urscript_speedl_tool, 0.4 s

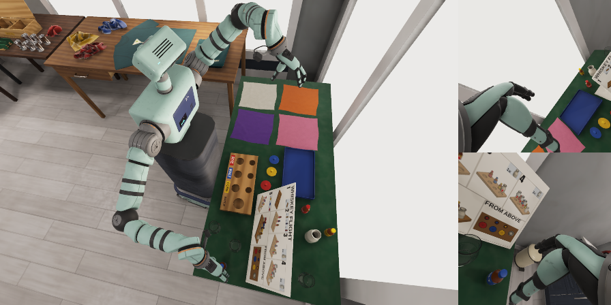R -104 938 -2, 0 100 -1, 74 -1 -67, 81, tips 13 -10 103, 18 89 104, 3 90 105. L 173 535 582, 0 100 0, -93 0 36, 81, tips 13 10 103, 18 -89 104, 3 -90 105. Base. Camera 1129, -5 87 49, 100 6 0

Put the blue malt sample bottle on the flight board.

speedl(in_tool([0.014, 0.003, 0.011, 0.01, 0.01, -0.02]), a=5) # right
rq_move(0) # right
set_thumb([0.000, 0.000, 0.000]) # right
set_index([0.000, 0.000, 0.000]) # right
set_middle([0.000, 0.000, 0.000]) # right
speedl(in_tool([0.000, 0.001, -0.001, 0.00, 0.00, 0.00]), a=5) # left
rq_move(0) # left
set_thumb([0.000, 0.000, 0.000]) # left
set_index([0.000, 0.000, 0.000]) # left
set_middle([0.000, 0.000, 0.000]) # left
set_base([0.000, 0.000, 0.000])
